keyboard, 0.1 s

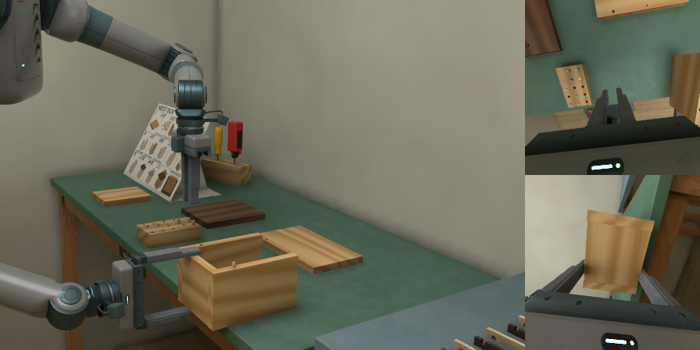R -129 538 1212, 85 1 53, -1 100 0, 119. L -167 447 1509, 0 100 0, 54 0 -84, 20. Base. Camera 599, 1 25 97, 100 -3 0

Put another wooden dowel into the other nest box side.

R> x10 L> a8 f8 w24
